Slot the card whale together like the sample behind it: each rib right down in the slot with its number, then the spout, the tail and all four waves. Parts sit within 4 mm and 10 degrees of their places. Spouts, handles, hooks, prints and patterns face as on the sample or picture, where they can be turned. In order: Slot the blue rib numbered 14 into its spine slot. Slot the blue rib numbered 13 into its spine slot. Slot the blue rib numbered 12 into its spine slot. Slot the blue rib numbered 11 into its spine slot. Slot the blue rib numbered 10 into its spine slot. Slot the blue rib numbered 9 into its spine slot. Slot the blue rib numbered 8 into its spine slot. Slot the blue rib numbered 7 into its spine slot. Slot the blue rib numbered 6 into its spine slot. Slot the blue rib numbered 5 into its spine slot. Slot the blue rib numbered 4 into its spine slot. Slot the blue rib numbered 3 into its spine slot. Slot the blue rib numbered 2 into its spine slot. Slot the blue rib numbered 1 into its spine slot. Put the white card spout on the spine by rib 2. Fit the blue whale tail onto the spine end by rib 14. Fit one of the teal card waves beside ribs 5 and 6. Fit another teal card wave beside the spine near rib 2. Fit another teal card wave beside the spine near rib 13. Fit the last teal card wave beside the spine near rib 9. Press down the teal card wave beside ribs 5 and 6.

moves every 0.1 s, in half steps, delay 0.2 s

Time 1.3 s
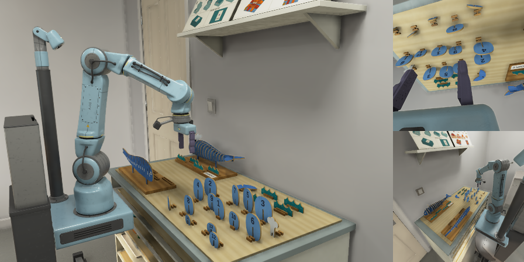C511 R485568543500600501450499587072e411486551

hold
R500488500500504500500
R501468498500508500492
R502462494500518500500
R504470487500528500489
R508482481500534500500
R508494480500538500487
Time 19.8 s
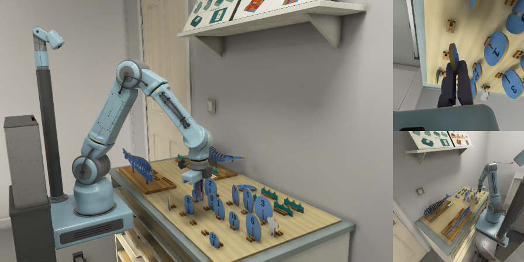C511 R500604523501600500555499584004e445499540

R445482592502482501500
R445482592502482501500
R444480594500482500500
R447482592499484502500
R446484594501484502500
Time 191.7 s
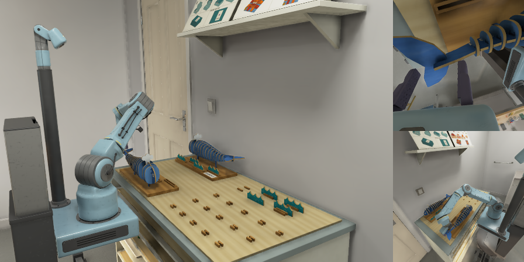C511 R401601678511597480548477416066e436534620

R500512500500500500494
R500506500
R500506500499500498490
R500504500497500497500
R500504500496500499495
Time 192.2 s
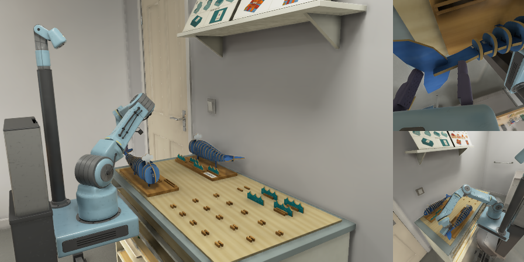C511 R401603678511597480548477415059e436536621

R500506500494500498500
R500506500495500496494
R500506500495500496500
R500504500495500496492
R500504500493500496500
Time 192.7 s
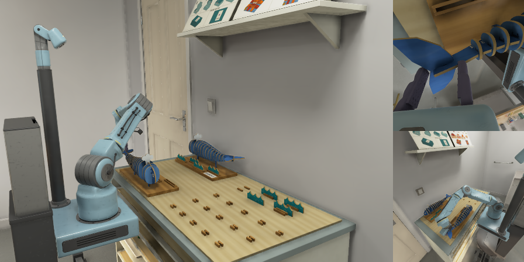C511 R401603678514596475547472417048e433536622

R501504498493500496492
R501504498493500496500
R501504498493500496500
R500506500494500498500
hold
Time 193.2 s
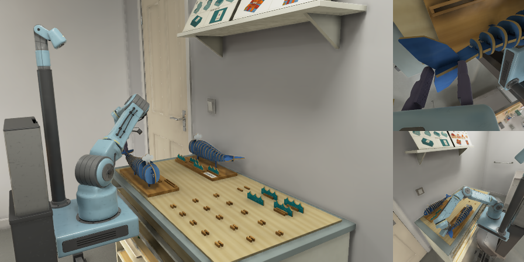C511 R401603678517594470546465419040e430537624

hold
R502504499502500501503
R502502499504500501513
R502500499505500504500
R500498500503500503509
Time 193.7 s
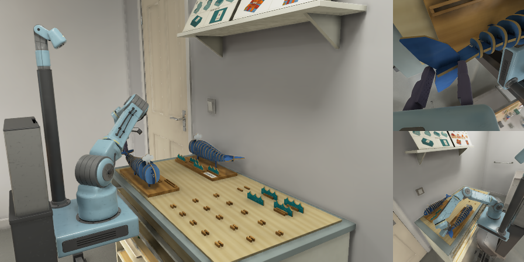C511 R401603678517594469547465419041e429537624

R500494500502500501500
R498488499
R500470500
R502454499500502500500
R511438493502510499500e505470478
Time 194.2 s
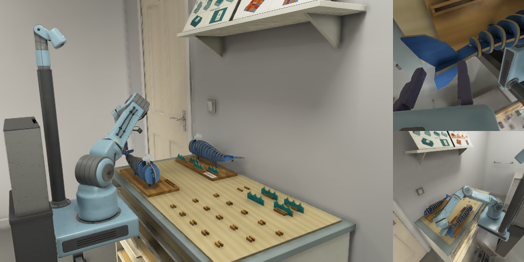C511 R401601678516594471547467418055e430536623

R528434484506518495496
R557452465508524494500
R579474447508524494494
R592494440507522496500
R592502440507522496496e571470432
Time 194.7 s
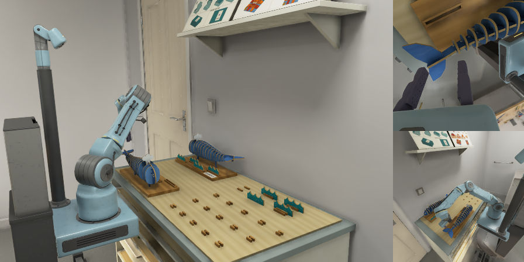C511 R410587672515595474534470411049e434526615

R592506438506520495500e565476432
R592506440504518495497e554476433
R590504440504520495500e546476432
R592504440506520494496e540476431
R592506438506520494500e536478430
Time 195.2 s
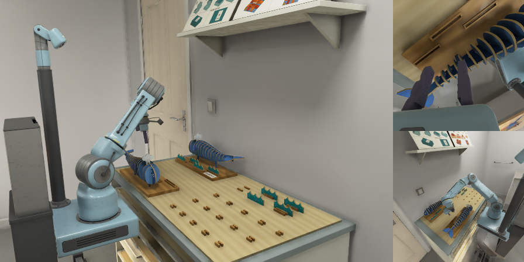C511 R435588656515596476514474404041e452518596

R592506438504518493497e531482432
R594508439504518493500
R592508440504520493500
R592508440504520495500
R592508438502518492496e522494442
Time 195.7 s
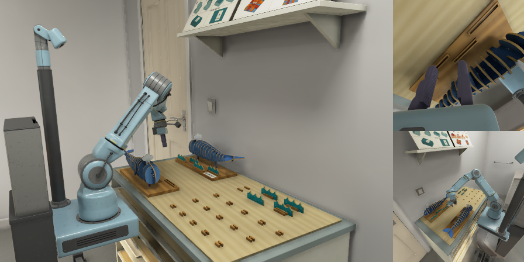C511 R460590639517596478495479402034e461512577

R590510440502518492500
R592512438502520492500
R590512440502518492500
R592512438502518492496e520504456
R592512438502520492500e524508457
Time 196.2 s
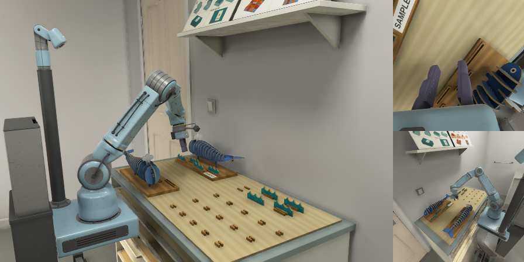C511 R486592622519596478475483405030e467510562

R592514438502520492500e522510461
R588514439500518492500e521512467
R592516438501518490500e522516469
R593518436500520492500e523520472
R590516438500520492497e524522476
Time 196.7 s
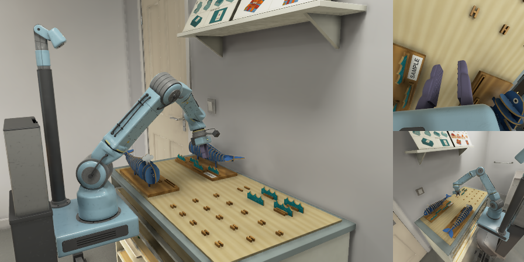C511 R511596606522594476457487411026e473512551

R592516440500518492500e525524479
R590518438499518491500e527528481
R590520440499518491500e528532484
R590520440499518491500e530534484
R590520438499518491500e531538487
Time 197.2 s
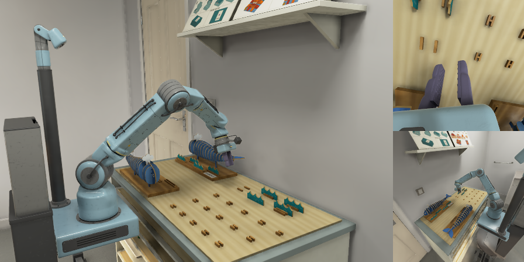C511 R536601589524593471441491420023e480519544

R590520438499520491500e532542491
R590520440497518491500e533546495
R590520440497518491500e534550498
R587520441499518491500e535556502
R588520439497518491500e536564507
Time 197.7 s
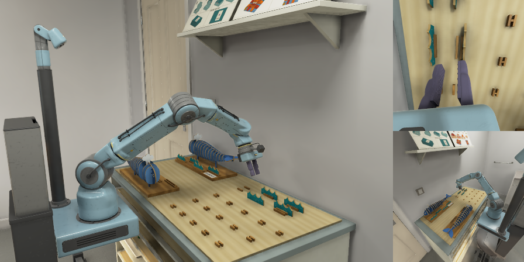C511 R561606572525590465427495432023e489530541

R587524443496518493500
R578528449496518493500
R558534461496516493500
R536534478496512493500
R517522491
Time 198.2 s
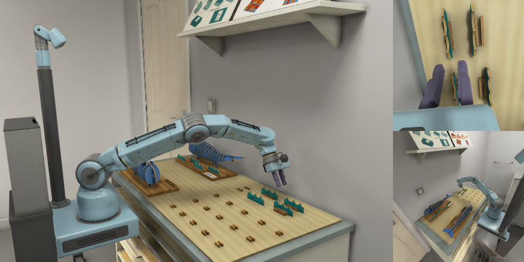C511 R584613556524588459415498447023e498549544

hold
R499500502500500500500
hold
R500500500
R500502500
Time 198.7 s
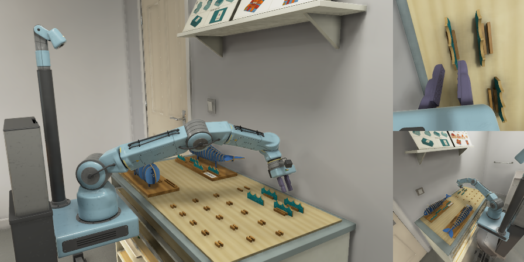C511 R587617554525587456413500451023e501557546

R506520500500502500500
R510538501
R511548504
R508542502501500498500
R505530504
R501512502
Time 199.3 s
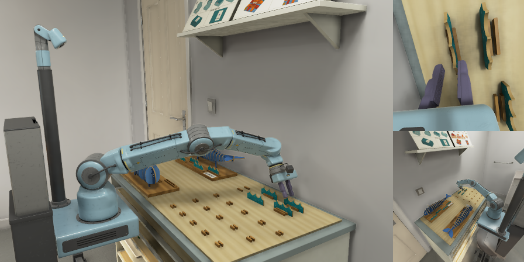C511 R589624554524587456413500452023e502563548

R499504502
hold
hold
R502500501500500500477
hold
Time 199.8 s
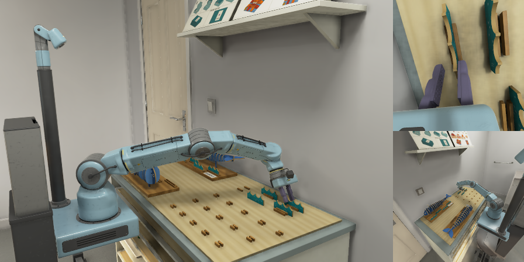C511 R589628554525587456413500451023e503565548

R500500500
hold
hold
hold
R500496500
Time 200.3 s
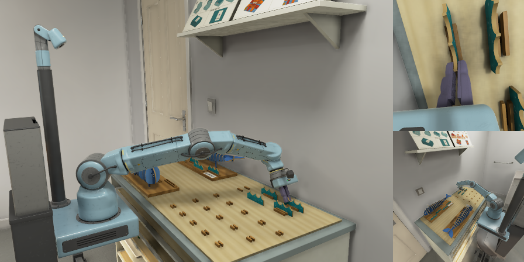C511 R590628554525587456413500451005e503566549

R500478500
R495458503
R472444516e486440490
R446444532498500501500e476418484
R424460544
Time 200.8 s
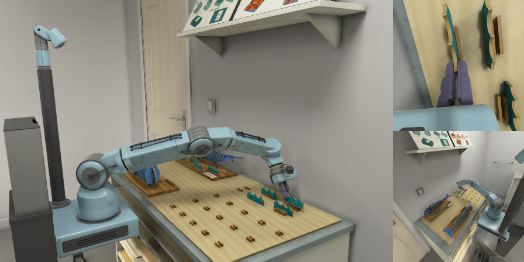C511 R589622555525587456413500451004e502563549

R411484550
R406496553
R406500555
R403500558499500502500e472452510
R406500555498500501500e475462513
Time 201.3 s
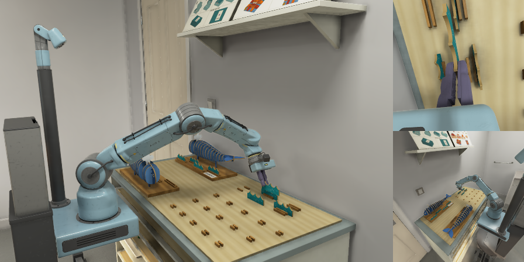C511 R566615568525586455413500451005e494541546

R406500553e475464520
R405500557e475466526
R403500556499500502500e475470528
R405500557e476476530
R405500557e477478533
